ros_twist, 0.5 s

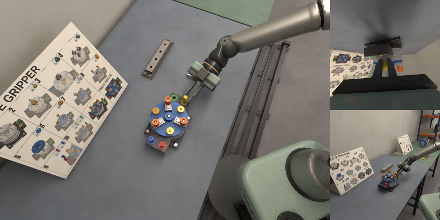R 418 282 83, -39 79 -47, -90 -45 -1, 14. Base. Camera 156 464 686, 37 -14 -92, -34 -94 1

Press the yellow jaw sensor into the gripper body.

twist: {linear: {x: -0.001, y: 0.000, z: 0.000}, angular: {x: -0.01, y: -0.01, z: 0.00}}
gripper: {position: 0.029}
cmd_vel: {linear: {x: 0.000, y: 0.000}, angular: {z: 0.000}}
